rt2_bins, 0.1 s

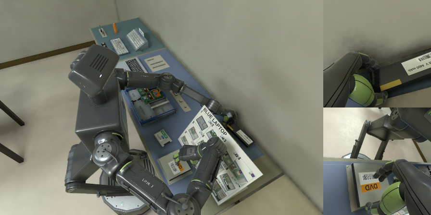R 352 -223 896, 0 0 -100, -91 41 0, 56, tips 15 11 124, 24 82 126, 6 83 125, -10 40 66, -22 39 60. L 708 -4 818, 17 -30 -94, -93 -38 -5, 50, tips 16 -19 124, 23 -84 126, 7 -85 125, -10 -40 63, -21 -39 57. Base. Camera 188 -532 1737, 11 63 -77, 98 -20 -2

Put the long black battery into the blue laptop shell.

0 128 128 128 128 128 128 105 128 128 128 128 128 128 128 128 128 128 128 128 128 128 128 125 136 128 128 128 128 162 128 127 128 128 128 128 128 128 128 128 128 128 128 128 127 128 128 128
